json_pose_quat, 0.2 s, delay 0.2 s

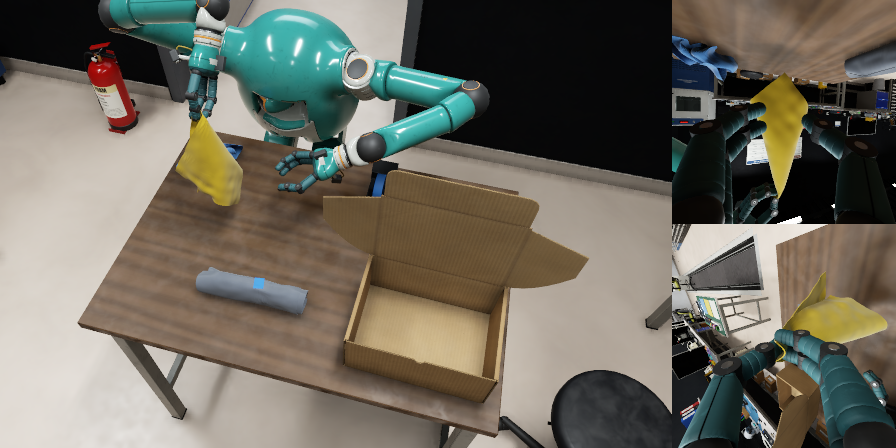R 522 -49 370, 69 0 -72, -72 1 -69, 0, tips 0 -6 143, 12 -2 142, -12 3 144. L 476 120 161, 31 -87 -39, 94 33 0, 39, tips 0 29 146, 12 -28 147, -12 -27 147. Base. Camera 1321 470 1184, -58 -15 -80, -25 97 1
{"right": {"position": [0.522, -0.049, 0.370], "rotation": [0.266, -0.652, 0.660, -0.263], "gripper": 0.000, "thumb": [0.000, -0.006, 0.143], "index": [0.012, -0.002, 0.142], "middle": [-0.012, 0.003, 0.144]}, "left": {"position": [0.476, 0.120, 0.161], "rotation": [0.452, 0.480, 0.680, -0.322], "gripper": 0.039, "thumb": [0.000, 0.029, 0.146], "index": [0.012, -0.028, 0.147], "middle": [-0.012, -0.027, 0.147]}, "base": [0.000, 0.000, 0.000]}

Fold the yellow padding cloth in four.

{"right": {"position": [0.522, -0.047, 0.371], "rotation": [0.263, -0.656, 0.656, -0.265], "thumb": [0.000, 0.014, 0.131], "index": [0.012, -0.011, 0.138], "middle": [-0.012, -0.011, 0.137]}, "left": {"thumb": [0.000, 0.028, 0.146], "index": [0.012, -0.027, 0.147], "middle": [-0.012, -0.028, 0.147]}}
